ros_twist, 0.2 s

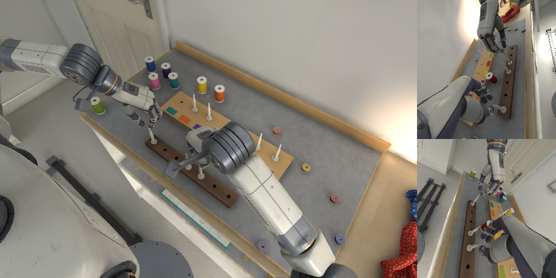R 388 -43 128, 0 0 -100, 43 90 0, 13, tips 15 33 124, 23 61 125, 6 61 126, -10 40 66, -22 39 60. L 386 161 128, 0 0 -100, -64 77 0, 13, tips 15 -33 124, 24 -60 125, 6 -61 125, -10 -40 66, -22 -39 59. Camera 167 -262 672, 43 37 -82, 63 -78 -2

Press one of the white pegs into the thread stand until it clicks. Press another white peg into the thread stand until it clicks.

right_twist: {linear: {x: -0.001, y: 0.000, z: -0.016}, angular: {x: 0.00, y: 0.00, z: 0.00}}
right_gripper: {position: 0.013}
right_thumb: {thumb_x: 0.000, thumb_y: 0.000, thumb_z: 0.000}
right_index: {index_x: 0.000, index_y: 0.000, index_z: 0.000}
right_middle: {middle_x: 0.000, middle_y: 0.000, middle_z: 0.000}
right_ring: {ring_x: 0.000, ring_y: 0.000, ring_z: 0.000}
right_little: {little_x: 0.000, little_y: 0.000, little_z: 0.000}
left_twist: {linear: {x: 0.000, y: -0.001, z: -0.015}, angular: {x: 0.00, y: 0.00, z: 0.00}}
left_gripper: {position: 0.012}
left_thumb: {thumb_x: 0.000, thumb_y: 0.000, thumb_z: 0.000}
left_index: {index_x: 0.000, index_y: 0.000, index_z: 0.000}
left_middle: {middle_x: 0.000, middle_y: 0.000, middle_z: 0.000}
left_ring: {ring_x: 0.000, ring_y: 0.000, ring_z: 0.000}
left_little: {little_x: 0.000, little_y: 0.000, little_z: 0.000}
